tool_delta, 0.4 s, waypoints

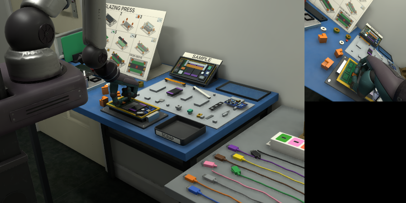R -144 595 1281, -4 100 1, 69 2 72, 1, tips 18 34 106, 19 55 108, 7 45 63, -10 42 56, -22 42 51. Base. Camera 617, -3 42 91, 100 8 0

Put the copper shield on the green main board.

R498497501500500500499t500505498i501495497m500500500r500500500l500500500 B500500500
